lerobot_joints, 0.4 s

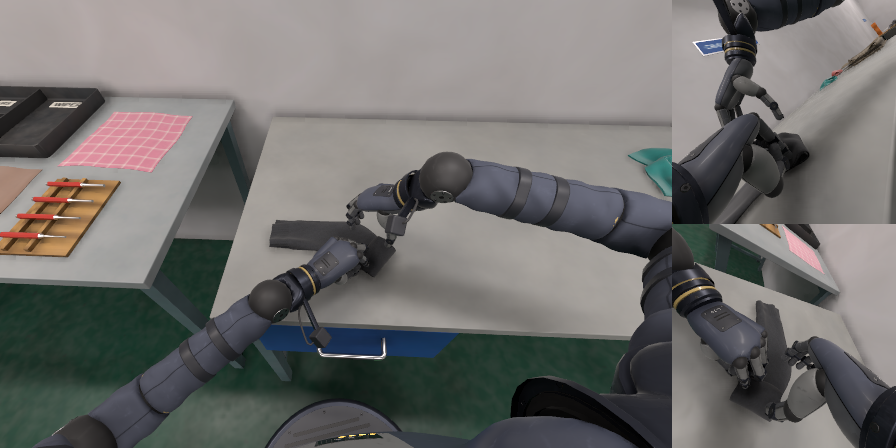R joints 57 59 -69 123 59 -60 24, 462 -162 884, -3 -2 -100, 77 64 -4, 70, tips 15 4 124, 21 89 125, 4 89 125, -12 90 122, -27 92 108. L joints 21 20 -60 105 34 -18 -6, 425 -141 826, 30 -60 -74, -33 66 -67, 0, tips 21 -44 80, 17 -48 125, 6 -43 74, -10 -40 66, -22 -38 60. Torso joints 670. Base. Head -12 52. Camera 124 -16 1374, 60 -13 -79, -21 -98 0
{"right_j1.pos": 57.0, "right_j2.pos": 58.8, "right_j3.pos": -68.7, "right_j4.pos": 123.3, "right_j5.pos": 58.6, "right_j6.pos": -60.4, "right_j7.pos": 24.4, "right_grip.pos": 73, "right_thumb_x.pos": 15.1, "right_thumb_y.pos": 4.4, "right_thumb_z.pos": 124.2, "right_index_x.pos": 21.0, "right_index_y.pos": 89.1, "right_index_z.pos": 125.4, "right_middle_x.pos": 4.0, "right_middle_y.pos": 89.3, "right_middle_z.pos": 125.4, "right_ring_x.pos": -12.3, "right_ring_y.pos": 90.2, "right_ring_z.pos": 122.0, "right_little_x.pos": -27.2, "right_little_y.pos": 91.7, "right_little_z.pos": 108.3, "left_j1.pos": 20.5, "left_j2.pos": 19.7, "left_j3.pos": -59.8, "left_j4.pos": 104.7, "left_j5.pos": 33.5, "left_j6.pos": -18.4, "left_j7.pos": -5.6, "left_grip.pos": 0, "left_thumb_x.pos": 21.3, "left_thumb_y.pos": -44.3, "left_thumb_z.pos": 80.3, "left_index_x.pos": 17.1, "left_index_y.pos": -48.1, "left_index_z.pos": 124.6, "left_middle_x.pos": 5.9, "left_middle_y.pos": -43.4, "left_middle_z.pos": 74.2, "left_ring_x.pos": -10.1, "left_ring_y.pos": -40.1, "left_ring_z.pos": 66.1, "left_little_x.pos": -22.0, "left_little_y.pos": -38.5, "left_little_z.pos": 59.5, "t1.pos": 669.9, "forward.pos": 0.0, "left.pos": 0.0, "turn_left.pos": 0.0, "pan.pos": -12.0, "tilt.pos": 51.9}

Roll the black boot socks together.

{"right_j1.pos": 46.6, "right_j2.pos": 69.2, "right_j3.pos": -67.0, "right_j4.pos": 128.9, "right_j5.pos": 48.2, "right_j6.pos": -39.9, "right_j7.pos": 26.5, "right_grip.pos": 73, "right_thumb_x.pos": 15.2, "right_thumb_y.pos": 4.6, "right_thumb_z.pos": 124.2, "right_index_x.pos": 21.0, "right_index_y.pos": 89.3, "right_index_z.pos": 125.4, "right_middle_x.pos": 4.1, "right_middle_y.pos": 89.5, "right_middle_z.pos": 125.4, "right_ring_x.pos": -12.3, "right_ring_y.pos": 90.4, "right_ring_z.pos": 122.0, "right_little_x.pos": -27.5, "right_little_y.pos": 91.2, "right_little_z.pos": 108.4, "left_j1.pos": 20.5, "left_j2.pos": 19.6, "left_j3.pos": -59.8, "left_j4.pos": 104.7, "left_j5.pos": 33.5, "left_j6.pos": -18.4, "left_j7.pos": -5.6, "left_grip.pos": 0, "left_thumb_x.pos": 21.3, "left_thumb_y.pos": -44.9, "left_thumb_z.pos": 80.5, "left_index_x.pos": 17.1, "left_index_y.pos": -47.1, "left_index_z.pos": 123.6, "left_middle_x.pos": 5.8, "left_middle_y.pos": -43.4, "left_middle_z.pos": 74.1, "left_ring_x.pos": -10.0, "left_ring_y.pos": -40.1, "left_ring_z.pos": 66.0, "left_little_x.pos": -22.6, "left_little_y.pos": -38.2, "left_little_z.pos": 60.1, "t1.pos": 669.9, "forward.pos": 0.0, "left.pos": 0.0, "turn_left.pos": 0.0, "pan.pos": -11.9, "tilt.pos": 51.9}
